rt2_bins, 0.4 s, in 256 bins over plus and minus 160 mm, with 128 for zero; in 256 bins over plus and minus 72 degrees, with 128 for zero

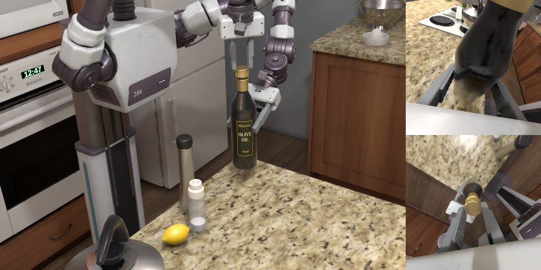R 430 41 339, 0 1 -100, -67 -74 0, 32. L 432 35 174, 8 -90 -43, -100 -8 0, 69. Camera 1151 -1017 807, -56 69 -46, 79 61 -5

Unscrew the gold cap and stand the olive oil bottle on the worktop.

0 128 127 147 128 128 128 255 128 128 128 128 128 128 109
